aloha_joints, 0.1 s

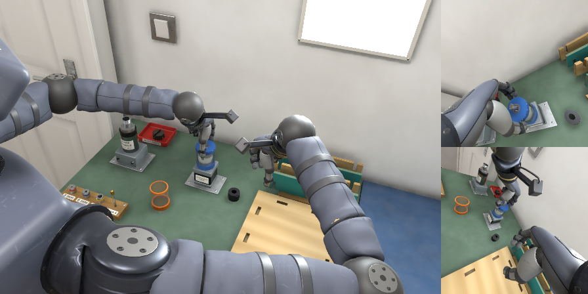R joints 68 60 -64 107 80 -62 1, 541 -218 199, 0 0 -100, 73 69 0, 50, tips 15 14 124, 24 79 125, 6 79 125, -10 41 66, -21 39 60. L joints 80 9 -88 81 43 -89 91, 617 -12 147, 0 -1 -100, -95 -32 0, 59, tips 15 -10 125, 23 -83 125, 7 -83 125, -10 -40 66, -22 -39 59. Torso joints 729. Base. Camera -116 -455 849, 68 37 -64, 49 -87 2
[1.389, 0.162, -1.528, 1.408, 0.745, -1.547, 1.584, 0.61, 0.015, -0.010, 0.125, 0.023, -0.083, 0.125, 0.007, -0.083, 0.125, -0.010, -0.040, 0.066, -0.022, -0.039, 0.059, 1.182, 1.040, -1.121, 1.871, 1.404, -1.089, 0.017, 0.52, 0.015, 0.014, 0.124, 0.024, 0.079, 0.125, 0.006, 0.079, 0.125, -0.010, 0.041, 0.066, -0.021, 0.039, 0.060, 0.729, 0.000, 0.000, 0.000]

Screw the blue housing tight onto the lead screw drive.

[1.387, -0.004, -1.509, 1.179, 0.770, -1.798, 1.907, 0.61, 0.015, -0.010, 0.125, 0.023, -0.083, 0.125, 0.007, -0.083, 0.125, -0.010, -0.040, 0.066, -0.021, -0.039, 0.059, 1.182, 1.041, -1.120, 1.871, 1.405, -1.089, 0.015, 0.52, 0.016, 0.014, 0.124, 0.024, 0.079, 0.125, 0.006, 0.079, 0.125, -0.010, 0.041, 0.065, -0.021, 0.039, 0.059, 0.729, 0.000, 0.000, 0.000]
